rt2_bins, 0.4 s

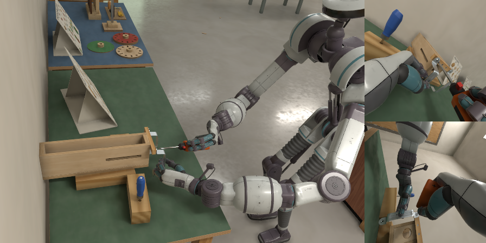R 757 190 972, 96 19 -19, -7 86 51, 35, tips 26 31 154, 32 87 155, 6 86 154. L 858 210 899, 11 -97 -22, -99 -11 -4, 2, tips 22 -47 153, 30 -69 155, 5 -69 154. Base. Camera 1146 1197 1888, -26 -76 -60, -97 23 13

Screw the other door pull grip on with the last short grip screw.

0 131 128 127 128 128 128 211 128 128 128 128 128 128 128 128 128 128 128 128 128 128 128 255 128 128 128 128 128 128 128 128 128 128 128 128
